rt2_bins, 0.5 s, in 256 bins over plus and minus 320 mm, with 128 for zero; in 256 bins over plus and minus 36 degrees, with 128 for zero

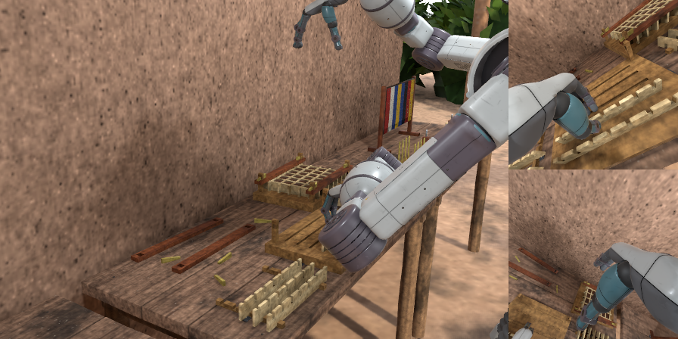R 683 -121 620, 0 0 -100, 100 0 0, 119, tips 21 -14 152, 30 130 154, 6 130 155. L 535 -46 78, 5 1 -100, -100 -1 -5, 22, tips 21 -37 153, 30 -79 154, 5 -79 154. Base. Camera -139 1441 754, 54 -79 -30, -83 -56 0

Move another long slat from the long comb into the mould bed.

0 128 128 128 128 128 128 0 128 128 128 128 128 128 128 128 128 129 158 132 128 129 128 208 128 128 128 128 128 128 128 128 128 128 128 128
